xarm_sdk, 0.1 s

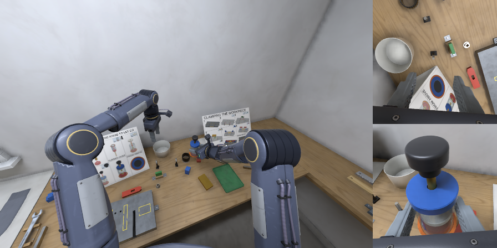R 611 -10 167, 63 60 -50, 69 -72 0, 56. L 563 210 299, 0 0 -100, -100 7 0, 54. Base. Camera 62 7 749, 81 6 -58, 7 -100 0
right.set_servo_cartesian([611.4, -10.1, 166.7, 179.6, -59.8, 44.1])
right.set_gripper_position(434)
left.set_servo_cartesian([562.9, 209.8, 299.0, -179.8, 0.1, -94.0])
left.set_gripper_position(419)
base.move(0.0, 0.0, 0.0)

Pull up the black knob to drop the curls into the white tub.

right.set_servo_cartesian([632.2, 43.7, 171.8, 179.8, -60.1, 42.0])
right.set_gripper_position(374)
left.set_servo_cartesian([575.7, 211.9, 297.7, -179.8, -1.4, -87.9])
